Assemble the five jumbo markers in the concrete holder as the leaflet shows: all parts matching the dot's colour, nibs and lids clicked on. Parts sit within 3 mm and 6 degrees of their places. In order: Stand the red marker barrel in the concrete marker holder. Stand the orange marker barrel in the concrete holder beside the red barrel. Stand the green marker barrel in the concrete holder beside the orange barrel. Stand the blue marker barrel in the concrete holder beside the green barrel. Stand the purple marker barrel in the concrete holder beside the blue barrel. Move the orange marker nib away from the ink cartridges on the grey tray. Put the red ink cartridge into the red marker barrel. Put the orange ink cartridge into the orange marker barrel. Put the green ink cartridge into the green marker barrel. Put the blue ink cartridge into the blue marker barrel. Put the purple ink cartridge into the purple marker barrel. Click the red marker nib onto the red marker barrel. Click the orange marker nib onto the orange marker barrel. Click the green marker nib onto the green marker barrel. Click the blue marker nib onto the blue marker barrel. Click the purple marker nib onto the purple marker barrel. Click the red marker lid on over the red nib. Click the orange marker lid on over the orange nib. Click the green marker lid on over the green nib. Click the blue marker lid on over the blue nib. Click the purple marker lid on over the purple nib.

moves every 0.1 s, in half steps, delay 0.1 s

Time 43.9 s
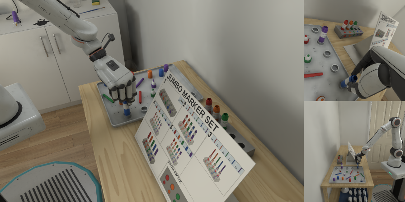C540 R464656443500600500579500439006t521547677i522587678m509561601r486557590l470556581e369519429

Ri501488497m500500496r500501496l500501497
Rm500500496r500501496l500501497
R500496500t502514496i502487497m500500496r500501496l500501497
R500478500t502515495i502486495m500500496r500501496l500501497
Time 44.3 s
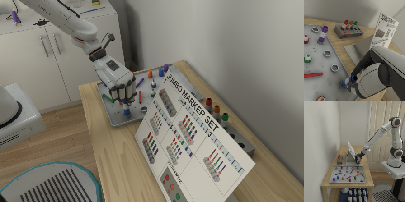C540 R464656443500600500579500439006t521547677i522587678m509562595r486558585l470558576e369519429

R500458500m500501496l500501497
R502442500502498496500r499502498l500501498
R504432502503498492500i502486496m500502498r499502498
R512416503505498488500
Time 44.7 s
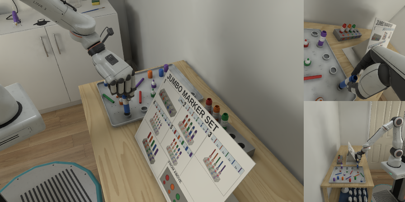C540 R465648443502600501580499439006t522547676i522587678m509563590r486559581l469559573e363517427

R522402502507496486500
R534398498507496486500
R546398495505496486500
R557406492505498488500
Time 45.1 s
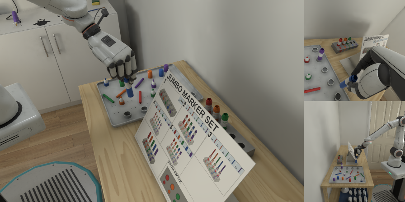C540 R470628444511599505581494441007t522548676i522587678m509564589r486560580l469559572e351516421

R565412489503498490500
R573420485501498492500
R577428484501500492500
R584436480500500494500
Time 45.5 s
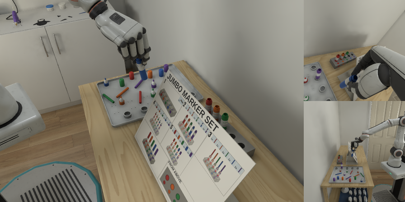C540 R484609442518598508581489443007t522548676i522587678m509564589r486560580l469559572e351516421

R590440476498498494500
R596450471496498494500
R598458469496498496500
R601470467496496496500
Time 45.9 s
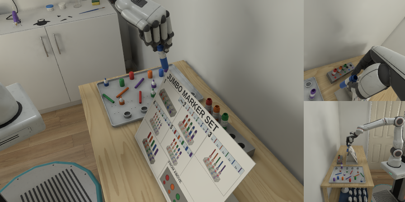C540 R504596437521598507582487444007t522548676i522587678m509564589r486560580l469559572e363517423

R603478463496496496500
R601492461496496498500
R603504457496496498500
R598518455496496498500
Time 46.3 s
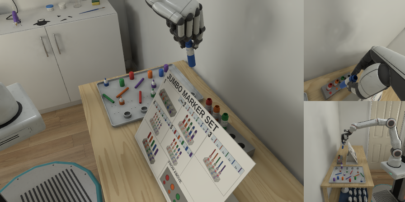C540 R526591429520598505584486447007t522548676i522587678m509564589r486560580l469559572e382522425

R596532453496494498500
R586546452496494500500
R578562449494494502500
R564574452494494504500
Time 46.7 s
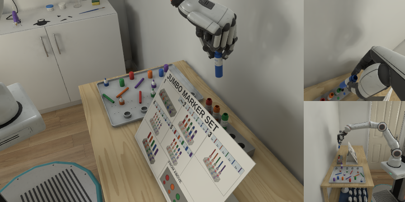C540 R547598419517598503586487452007t522548676i522587678m509564589r486560580l469559572e402533423

R553584454496494506500
R539592455498494506500
R527600458497494508500
R517602463497494510500
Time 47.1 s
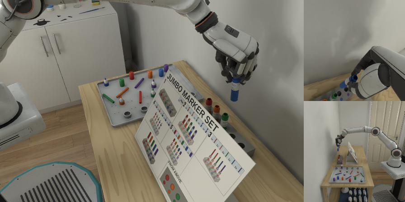C540 R559616409510599501590491457007t522548676i522587678m509564589r486560580l469559572e417548419

R508600467497494510500
R500590472499496508500
R495574480500496506500
R495548490500498504500
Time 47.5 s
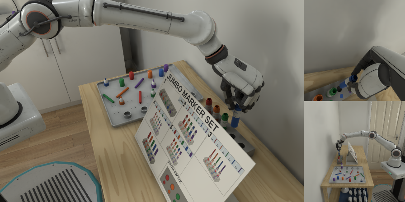C540 R561637402502600500592499461007t522548676i522587678m509564589r486560580l469559572e425560416

R494528496
R496510500
hold
hold
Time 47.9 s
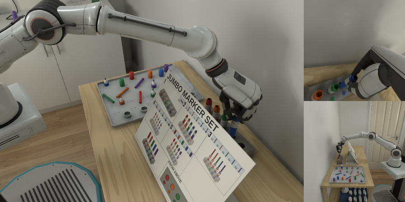C540 R561645400500600500592500462007t522548676i522587678m509564589r486560580l469559572e427563415

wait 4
R496496502
hold
hold
hold
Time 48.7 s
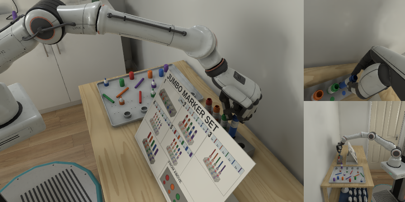C540 R561645400500600500592500462007t522548676i522587678m509564589r486560580l469559572e427562415

R494500502498500496500
R492502503497500492500
Rt501514496i502484495r500501499
hold
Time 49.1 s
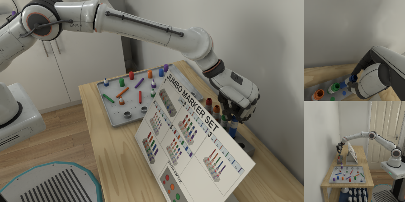C540 R560645401503600498592497462007t522548676i522587678m509564589r486560580l469559572e425560415

R498498500
hold
hold
R498502500500500498500
R498508500
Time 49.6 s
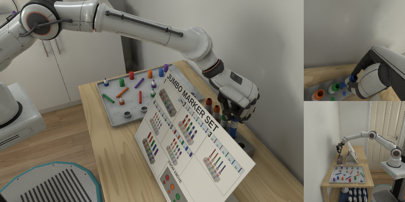C540 R560645401503600498592496461007t522548676i522587678m509564589r486561579l469559572e425559415

R496512500
R496508502
R498502502
R498498500
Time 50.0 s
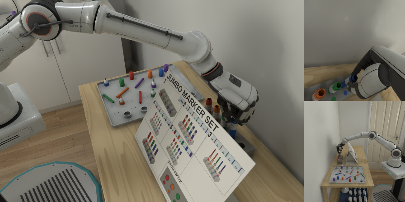C540 R560648401504600498592496461007t522548676i522587678m509564589r486561579l469559572e425560415

hold
hold
R498512502t502518495i503480494r500500501
R498528502t503530490i505469488m500499501l501499501
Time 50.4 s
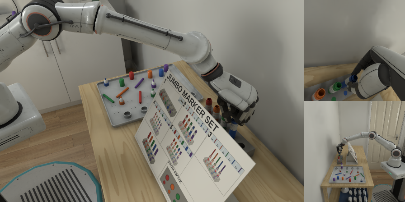C540 R560648400504600498592496461007t522548676i522587678m509564589r486561579l469559572e425560415

R496532502t504537485i507463483
R498520500t503529490i505471489l501500500
R496508500t501509497i502490497m500501499l500501500
R496502500t500499500i500501500l500501499
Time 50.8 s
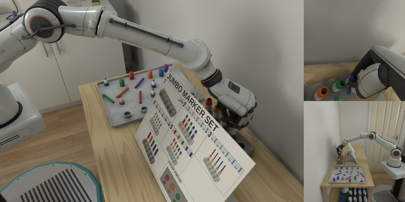C540 R561654401504600498592496461006t522548676i522586678m510563590r486561580l469559573e426562415

Rt500498500i500502500
Rt500498500i499502500
Rt500498500i499502500
Rt500494500i499505500m500499503r500499502l500499502
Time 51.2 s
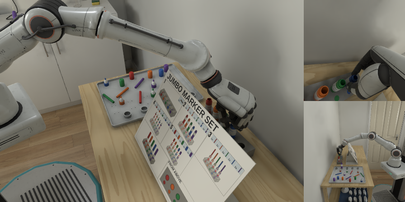C540 R560654401504600498592496461010t521545677i522589678m510564589r486561580l469560572e426562415

Rt500493500i500507500r500497504l501497504
Rt500494500i500504500m499498509r500496506l501497508
Rm499499505r500498508l500499505
Rm499499510r500500506l500499503
